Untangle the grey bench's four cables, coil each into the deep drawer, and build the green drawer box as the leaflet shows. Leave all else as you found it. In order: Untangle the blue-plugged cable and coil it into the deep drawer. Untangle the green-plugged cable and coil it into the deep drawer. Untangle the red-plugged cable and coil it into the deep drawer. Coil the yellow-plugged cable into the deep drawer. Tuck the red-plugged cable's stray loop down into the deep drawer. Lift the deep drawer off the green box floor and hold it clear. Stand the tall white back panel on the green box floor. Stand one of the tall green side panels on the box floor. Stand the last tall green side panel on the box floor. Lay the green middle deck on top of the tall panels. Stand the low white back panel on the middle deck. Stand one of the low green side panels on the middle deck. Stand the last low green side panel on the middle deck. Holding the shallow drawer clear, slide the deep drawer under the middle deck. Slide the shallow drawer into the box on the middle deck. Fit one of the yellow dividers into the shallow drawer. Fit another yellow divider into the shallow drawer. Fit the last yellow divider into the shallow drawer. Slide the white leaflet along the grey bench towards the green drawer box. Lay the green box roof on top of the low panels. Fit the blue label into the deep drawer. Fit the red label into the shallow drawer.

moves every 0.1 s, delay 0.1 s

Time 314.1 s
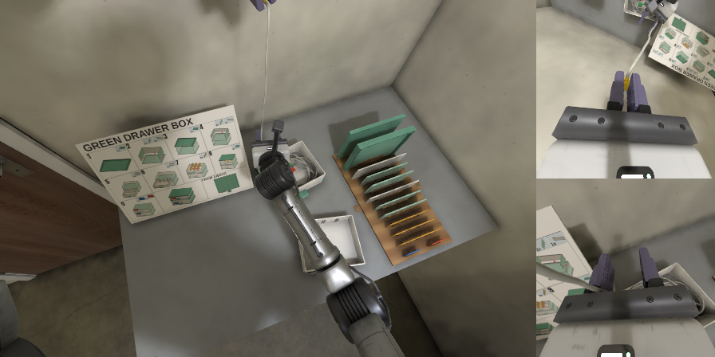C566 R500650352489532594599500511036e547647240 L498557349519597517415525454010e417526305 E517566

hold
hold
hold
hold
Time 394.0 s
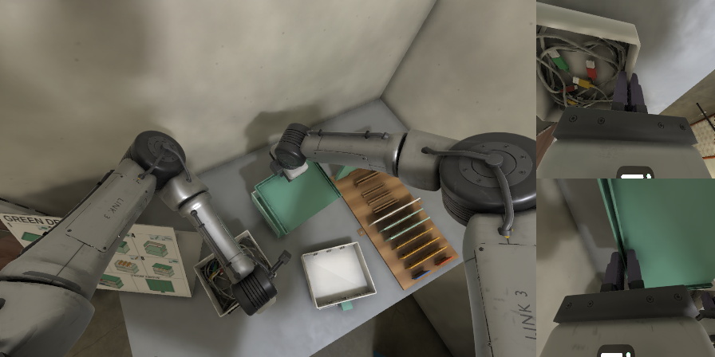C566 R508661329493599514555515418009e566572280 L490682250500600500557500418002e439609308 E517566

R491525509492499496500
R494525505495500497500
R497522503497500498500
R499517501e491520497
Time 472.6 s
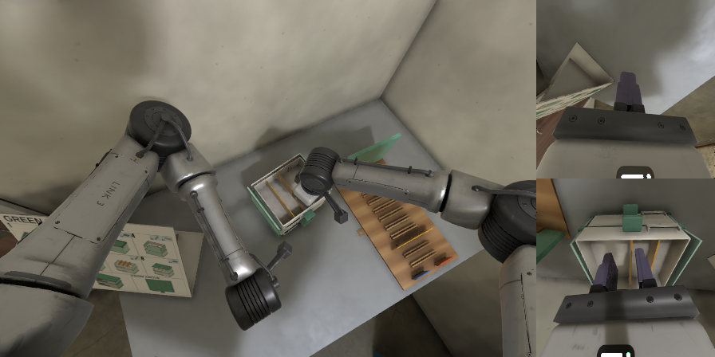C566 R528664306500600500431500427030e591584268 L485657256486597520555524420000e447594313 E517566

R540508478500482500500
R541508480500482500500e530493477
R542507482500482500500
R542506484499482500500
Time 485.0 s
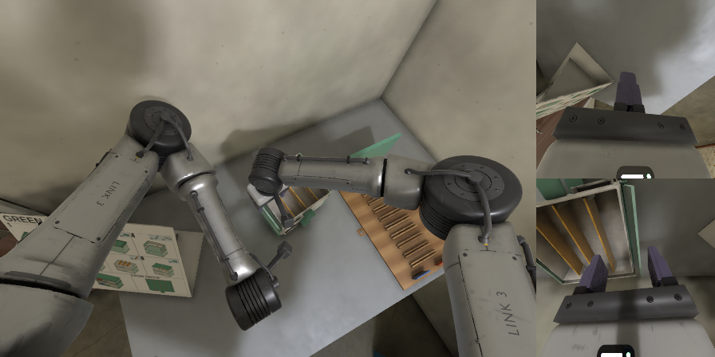C566 R498662307500600500419500442063e567583279 L485656256486597520555524420000e447594313 E517566

R499517501
R499517501501500500500
R500515501
R501512500
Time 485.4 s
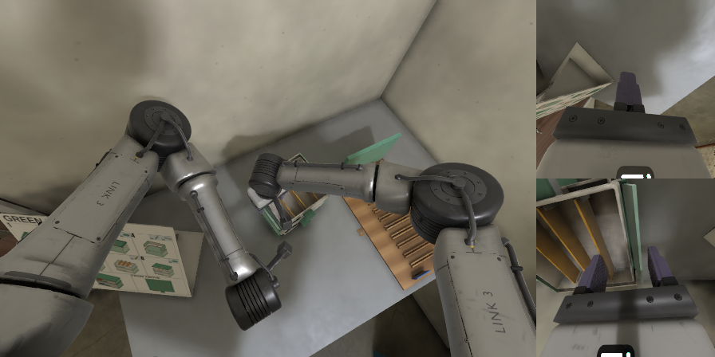C566 R497669307500600500419500441063e566587278 L485656256486597520555524420000e447594313 E517566

R501507500
hold
hold
R500500500500500500497
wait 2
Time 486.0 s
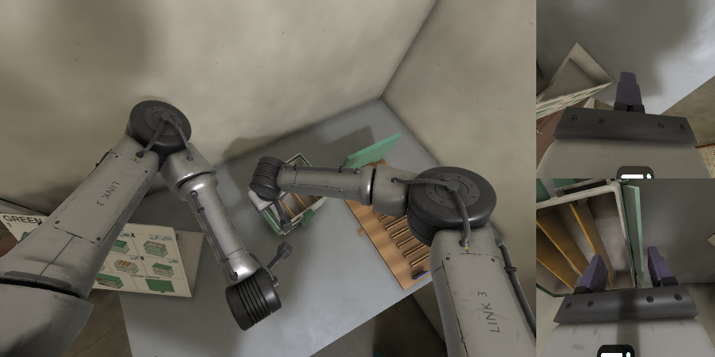C566 R498671307500600500419500442063e565590278 L485657256486597520555524420000e447594313 E517566

hold
R499500500500500500497
hold
R500500500500500500497
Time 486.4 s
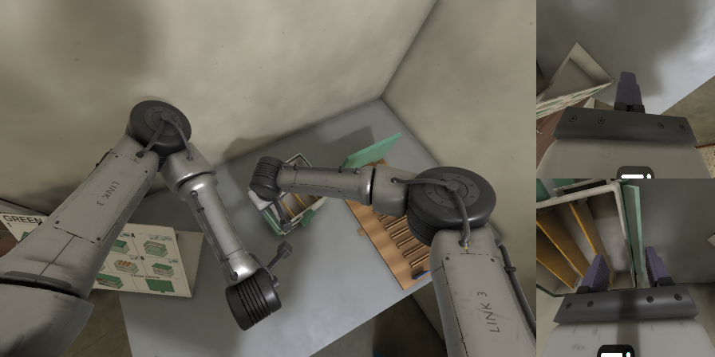C566 R498671307500600500419500442057e565590278 L485657256486597520555524420000e447594313 E517566

hold
R500500500500500500497
hold
R500500500500500500497
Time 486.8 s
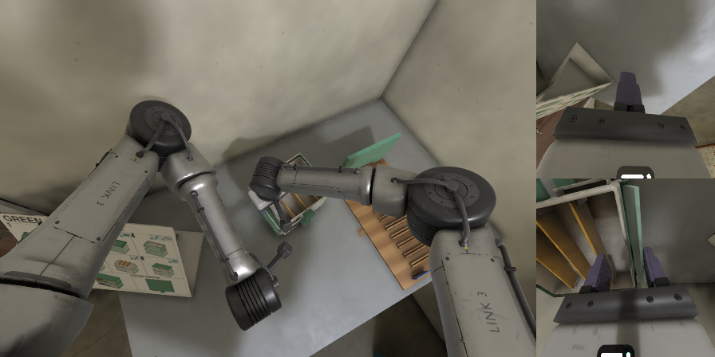C566 R498671307500600500419500442051e565590278 L485657256486597520555524420000e447594313 E517566

hold
R500500500500500500497
hold
R500500500500500500497
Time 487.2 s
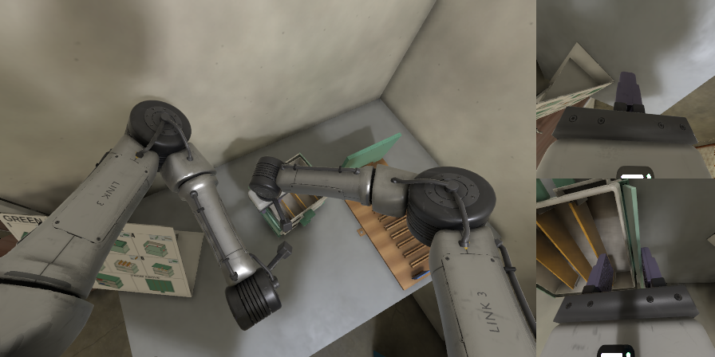C566 R498671307500600500419500442045e565590278 L485657256486597520555524420000e447594313 E517566

hold
R500500500500500500497
hold
R500500500500500500497
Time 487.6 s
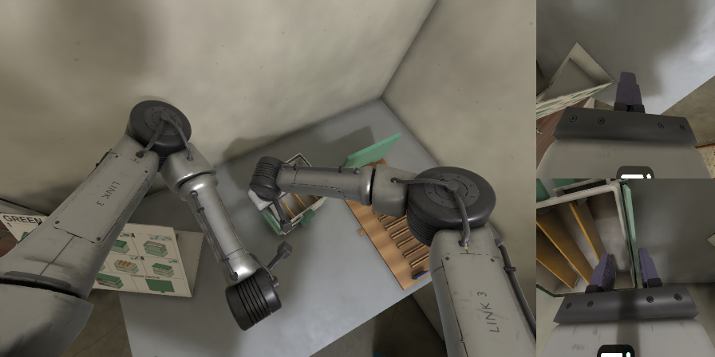C566 R498671307500600500419500442039e565590278 L485657256486597520555524420000e447594313 E517566

hold
R500500500500500500497
hold
R500500500500500500497
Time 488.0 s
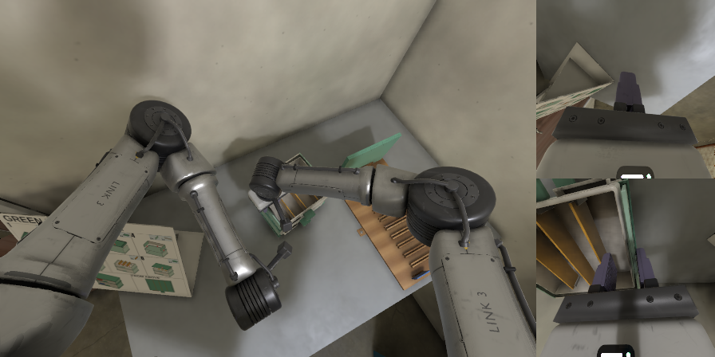C566 R498671307500600500419500442033e565590278 L485657256486597520555524420000e447594313 E517566

hold
hold
Le507491501
Le516479502
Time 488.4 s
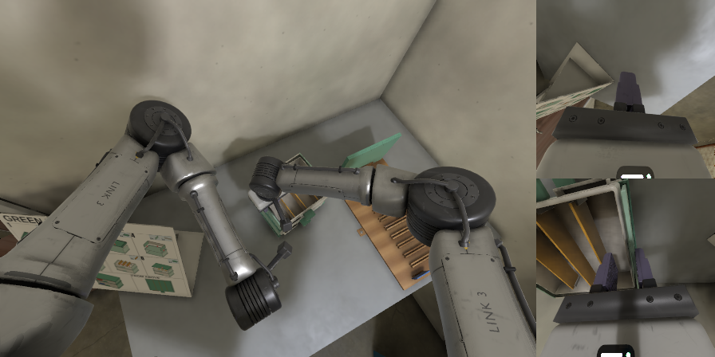C566 R498672307500600500419500442030e565590278 L485657256486597520555524420000e447594313 E517566

Le521471503
Le523469501
Le522472499
Le515482498
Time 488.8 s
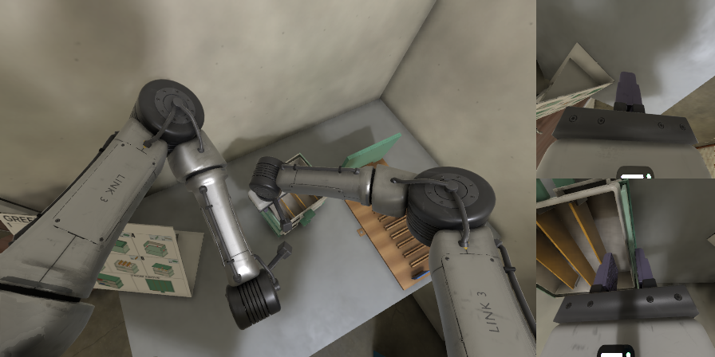C566 R498672307500600500419500442030e565590278 L485657256487597521555525420000e455583314 E517566

hold
hold
R500500500500500500508 L496498502497502502540
R500498500 L492496505494504505500
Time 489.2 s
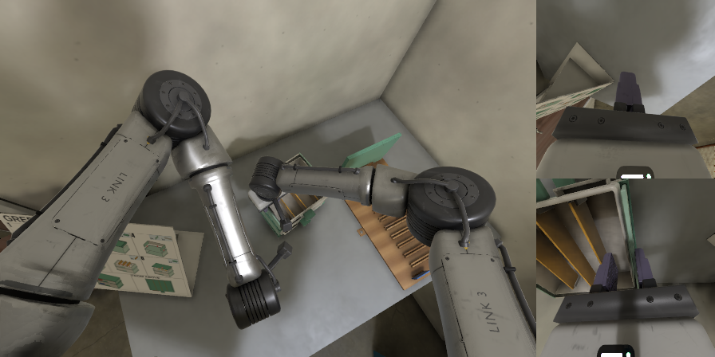C566 R498671307500600500419500442030e565590278 L485656256486597520555524420000e459578313 E517566

R500488500 L489495508492506506500
R501476501500499500495 L487494509490508507500
R507466504500497499500e509475503 L485493510489509508500
R513464507500494498500e512471502 L484492511489509509500
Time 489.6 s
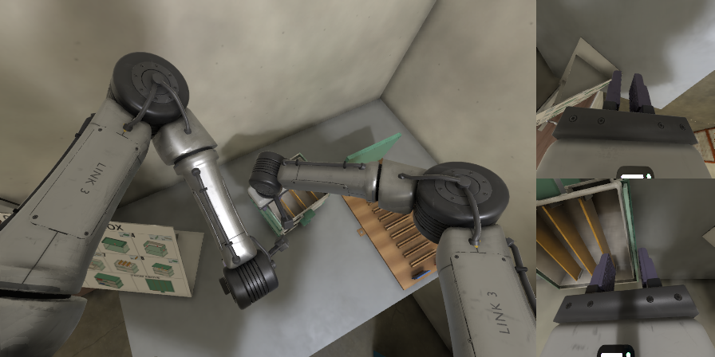C566 R498664308500600500420501441038e566587278 L479654259478597509544518412021e452572316 E517566

R523474512501490496500 L484492511489509509500
R531488516501486495500 L484492510488509509500
R534495517501484494500 L484491509488508509500
R535496518501483494500 L485491510488508509500
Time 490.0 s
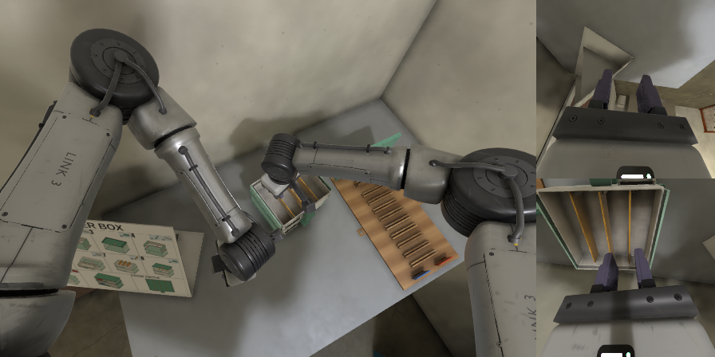C566 R509655313506600502431506428028e572577278 L472650264465594496530507405040e443565317 E517566

R535495519501483494500 L484492511488509509500e481496501
R535495519501484494500 L484492511488509509500e477505501
R534495518500484493500 L484491511489509509500
R535495518500484493500 L484491511489509509500
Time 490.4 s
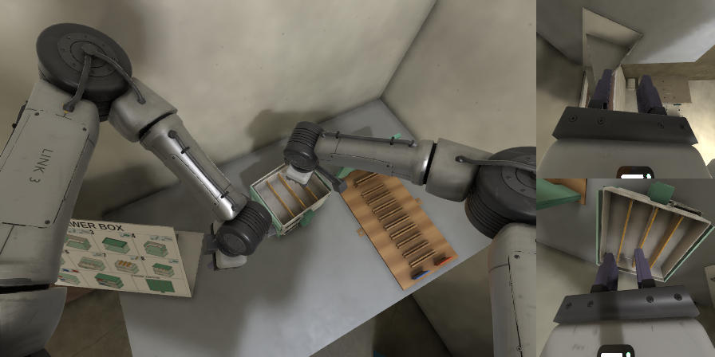C566 R524653321514599506452512413028e578573276 L465647269452586485517492402040e434563318 E517566

R535495518500484493500 L484491511489509508500e486502499
R535495518499484493500e508491497 L484492511489509509500e482510500
R534495518499484493500e507490497 L483491511488509509500
R534495519499484493500 L484491512488509509500
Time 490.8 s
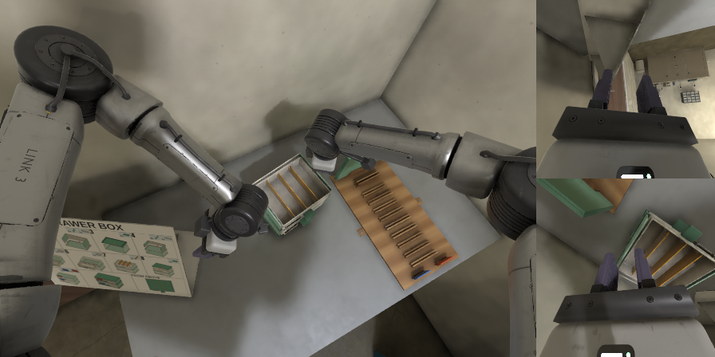C566 R541652328522597510477515404028e584571274 L460644272439576478506476403040e428566316 E517566

R531496516499486494500 L484491512489510509500
R527496514499488494500 L484491511489509509500
R525496513499489494500 L485491511490508508500
R524496513498489494500 L487492511491508507500
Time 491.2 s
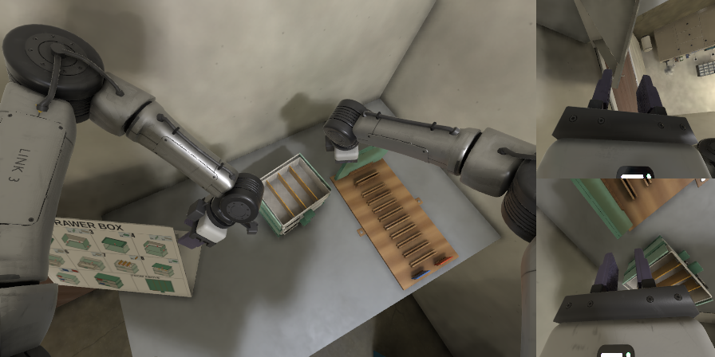C566 R553649336529595513498514401028e585568274 L451639279426563475497460408040e424564318 E517566

R527496514498488494500 L490494508492506506500
R532495516498486493500 L493496505494504505500
R535495518497485492500e502497499 L496497503
R535495518497485492500e500496500 L499499501499501501500
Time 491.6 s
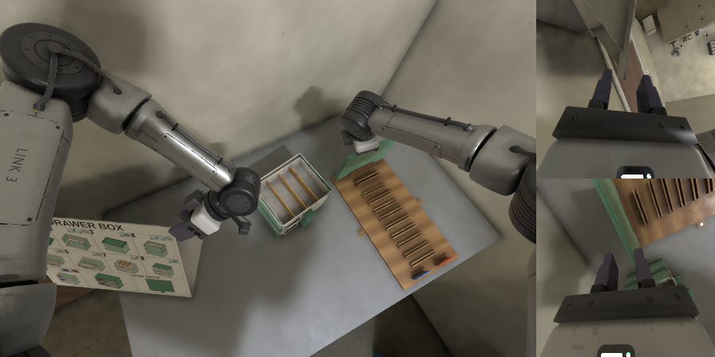C566 R566647343535592516519510402028e587567273 L447636282420554475493450414040e423563317 E517566

R532495518497486492500
R530495516497487493500
R523496512498490494500
R516497508499493496500
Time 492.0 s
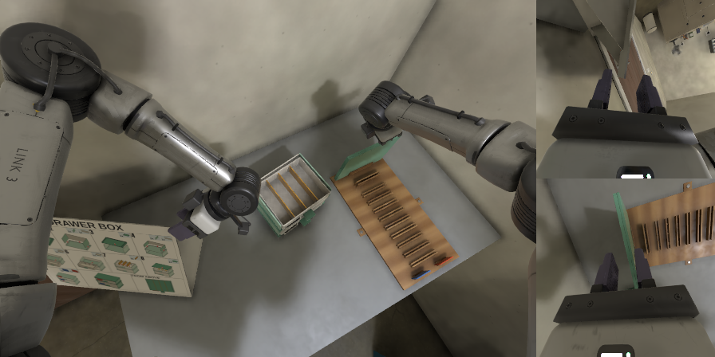C566 R579645350541589520539502408028e587567273 L447636282419554475493450414040e423563317 E517566

R508499504499496498500
R503500502
hold
hold
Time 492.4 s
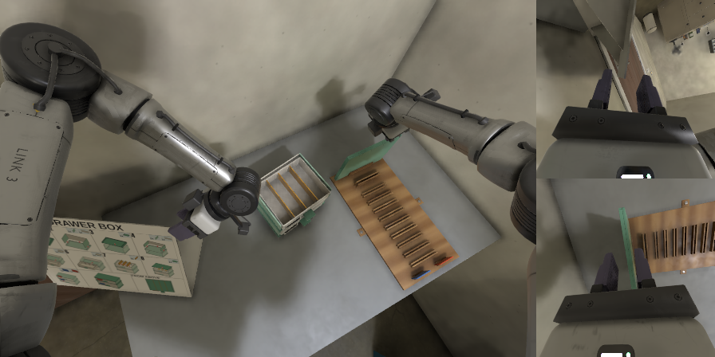C566 R583644352543588521544500410028e587568273 L447636282419554475493450414040e423563317 E517566

L494504498500500500482
L487508497
L483511496
L484511496
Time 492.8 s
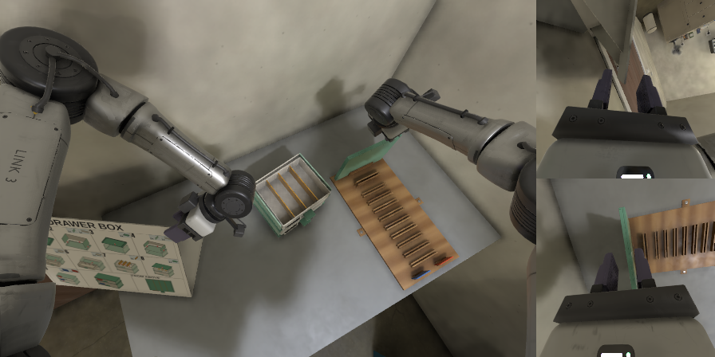C566 R582644352543588521544500410028e587568273 L444638281419554475493450414036e421564317 E517566

L484511495
L484511495
L485510496
L488508497
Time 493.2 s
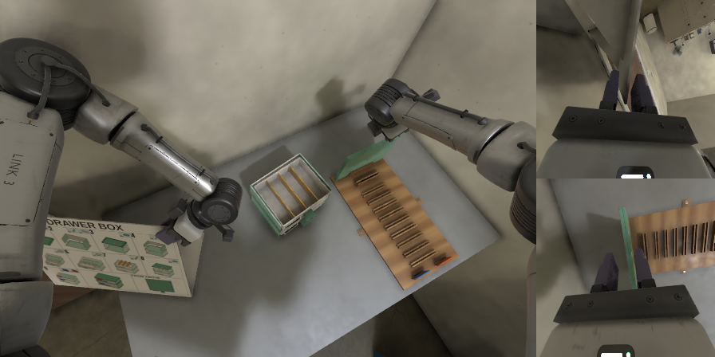C566 R582644352543588521544500410028e587568273 L436643279419554475493450414022e416567316 E517566

L494504498
hold
L500500500
L500500500500501500478
hold
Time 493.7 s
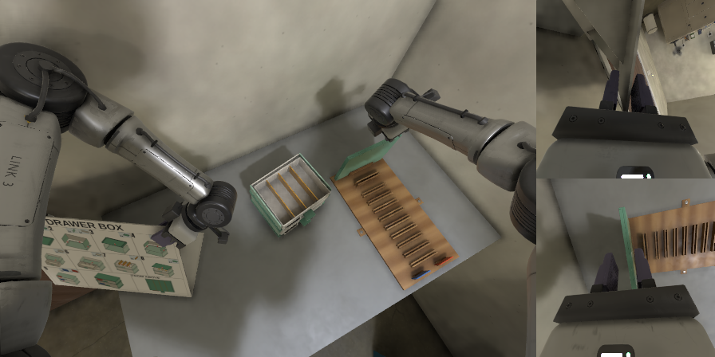C566 R583644352543588521544500410028e587568273 L434645278419554475493450414022e413569316 E517566

L500500500500500500500
hold
hold
hold
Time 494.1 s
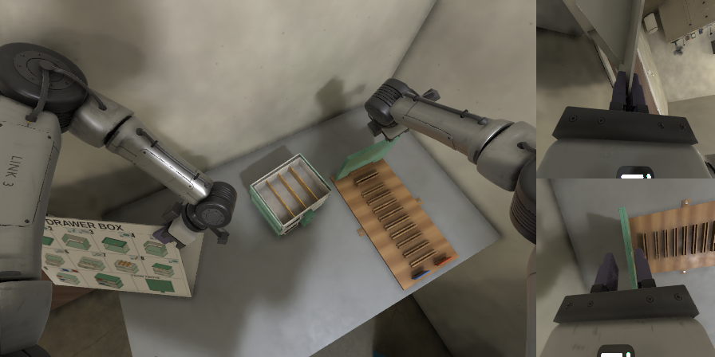C566 R582644352543588521544500410028e587568273 L434645278419554475493450414003e414569316 E517566

hold
hold
L503500505500498500500
L507500511500497500500
L508500513500496500500
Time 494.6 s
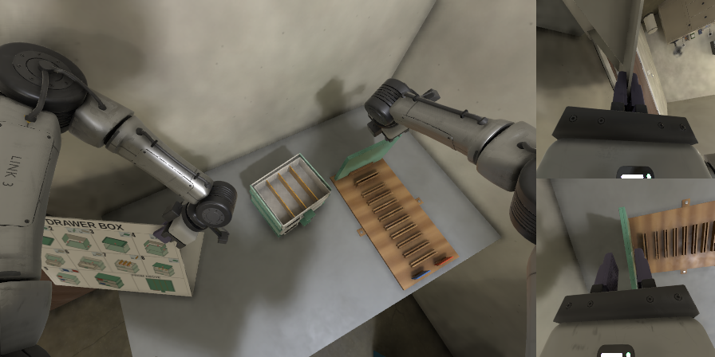C566 R582644352543588521544500410028e587568273 L434645279420554474494450414003e413569316 E517566

L508500513500496500500
L508499513500496500500e504495501
L509499514500497500500
L509499515500496500500
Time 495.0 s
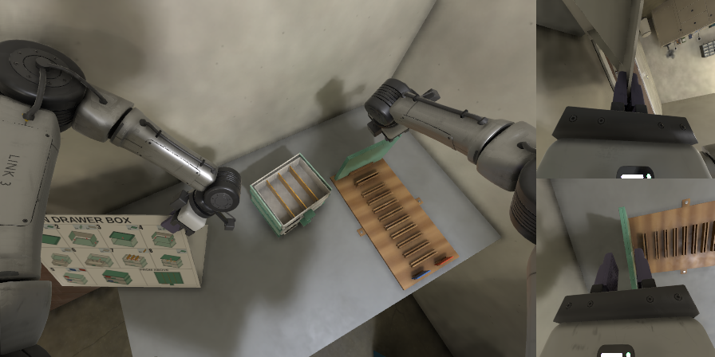C566 R582644352543588521544500410028e587568273 L438645285422554469500450413003e414567316 E517566

L510500516500495500500
L511500518500495500500
L513500520500495500500
L513500520500494500500
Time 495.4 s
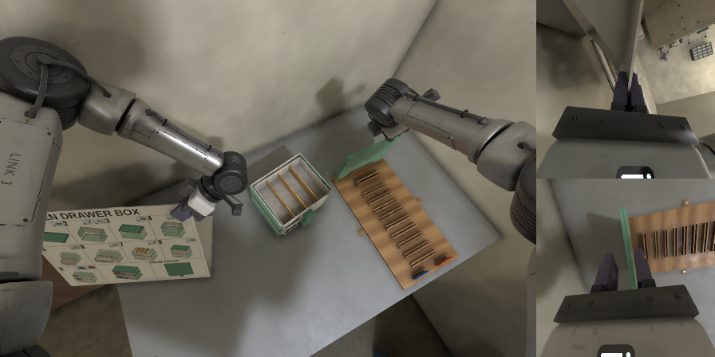C566 R582644352543588521544500410028e587567273 L443645292424554463506450414003e416567316 E517566

L513500520500494500500
L512499520500494500500
L512499520500494500500
L512500520500494500500e512500502
